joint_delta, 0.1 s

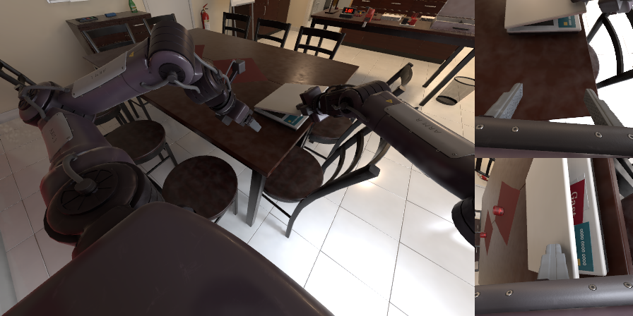R joints 95 -6 -99 47 -31 4 -16, 706 219 99, 51 63 -58, 1 -68 -74, 0. L joints 90 89 -61 137 -79 -5 -50, 450 297 143, 63 -9 -77, -15 -99 0, 90. Torso joints 514. Camera 112 51 460, 49 41 -77, 64 -77 0

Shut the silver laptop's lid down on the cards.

R472505488502517492487500 L499500499497501500498500
